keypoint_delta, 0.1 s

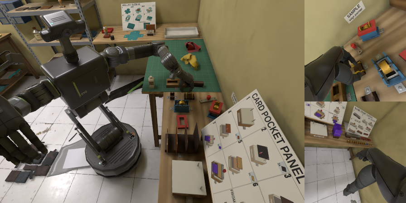R -343 335 217, 0 100 0, 74 0 -68, 96, tips 15 -12 123, 21 106 124, 4 106 125, -13 107 122, -28 104 102. L 161 623 700, 0 100 1, -100 0 9, 12, tips 15 -28 124, 15 -67 125, 7 -43 74, -10 -40 66, -21 -39 60. Base. Camera 710, -5 71 71, 100 7 0

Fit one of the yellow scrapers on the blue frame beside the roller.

R500500500 L511509526505501498496501498t500499500i500503500m500500499r500500500l500500499 B500500500
